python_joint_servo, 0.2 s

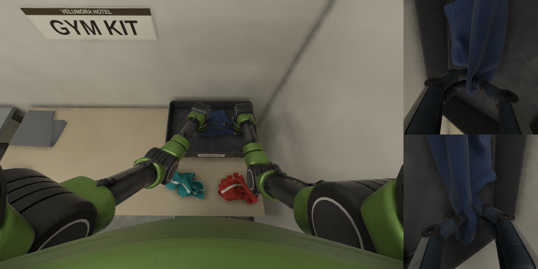R joints -3 15 67 0 -91 3, 604 -200 118, 52 -1 -86, 86 -1 52, 3, tips 0 -11 143, 12 9 147, -12 9 147. L joints -25 24 53 3 -85 24, 606 2 118, 52 0 -85, -85 1 -52, 2, tips 0 8 142, 12 -11 146, -12 -11 145. Torso joints 844. Base. Head 0 64. Camera 97 -1 1028, 44 0 -90, 0 -100 0
right.servo_j([-0.050, 0.260, 1.169, 0.005, -1.581, 0.060])
right.gripper.move(0.003)
right.move_thumb(0.000, -0.011, 0.143)
right.move_index(0.012, 0.009, 0.147)
right.move_middle(-0.012, 0.009, 0.147)
left.servo_j([-0.440, 0.427, 0.919, 0.057, -1.480, 0.424])
left.gripper.move(0.002)
left.move_thumb(0.000, 0.008, 0.142)
left.move_index(0.012, -0.011, 0.146)
left.move_middle(-0.012, -0.011, 0.145)
torso.move(0.844)
base.move(0.000, 0.000, 0.000)
head.move(-0.001, 1.117)

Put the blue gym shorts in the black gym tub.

right.servo_j([-0.051, 0.242, 1.152, 0.009, -1.585, 0.061])
right.gripper.move(0.000)
right.move_thumb(0.000, 0.016, 0.128)
right.move_index(0.012, -0.015, 0.133)
right.move_middle(-0.012, -0.017, 0.133)
left.servo_j([-0.447, 0.416, 0.894, 0.076, -1.485, 0.426])
left.gripper.move(0.001)
left.move_thumb(0.000, -0.017, 0.127)
left.move_index(0.012, 0.012, 0.134)
left.move_middle(-0.012, 0.010, 0.135)
